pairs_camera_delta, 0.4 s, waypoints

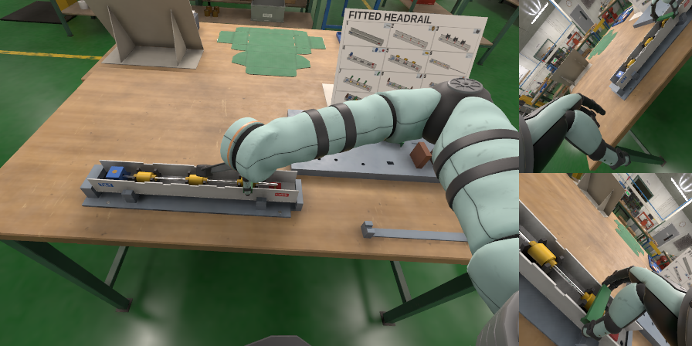R -24 8 540, -4 65 76, 4 -76 65, 63, tips 12 0 104, 20 76 105, 6 76 105. L -445 87 338, -5 65 76, -13 75 -65, 48, tips 13 2 104, 12 -80 105, 5 -36 62. Base. Head -18 42. Camera 465, 5 -65 -76

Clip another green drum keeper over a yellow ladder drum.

R: position x=+50 y=-27 z=-18 grip=+11 thumb thumb_x=+1 thumb_y=-5 thumb_z=+0 index index_x=+0 index_y=+7 index_z=+0 middle middle_x=+0 middle_y=+7 middle_z=+0 | L: position x=-1 y=+0 z=+0 rotation rx=+0.0 ry=-0.1 rz=+0.0 grip=-1 thumb thumb_x=+0 thumb_y=+0 thumb_z=+0 index index_x=+0 index_y=+0 index_z=-1 middle middle_x=+0 middle_y=+0 middle_z=-1 | base forward=+0 left=+0 turn_left=+0.0
